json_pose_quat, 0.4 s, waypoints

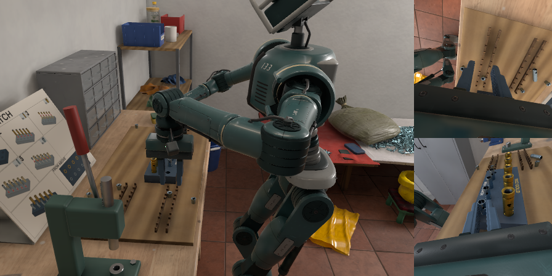R 414 -28 59, -25 93 -26, 97 26 0, 13. L 371 336 134, 0 0 -100, 100 -1 0, 32. Base. Camera 252 1066 598, 4 -90 -42, -100 -5 3
{"right": {"position": [0.414, -0.028, 0.059], "rotation": [0.482, -0.484, -0.630, -0.369], "gripper": 0.013}, "left": {"position": [0.371, 0.336, 0.134], "rotation": [0.000, -0.711, -0.703, 0.002], "gripper": 0.032}, "base": [0.000, 0.000, 0.000]}

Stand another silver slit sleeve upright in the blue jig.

{"right": {"rotation": [0.483, -0.485, -0.629, -0.369], "gripper": 0.028}, "left": {"rotation": [-0.006, -0.712, -0.702, 0.006]}}
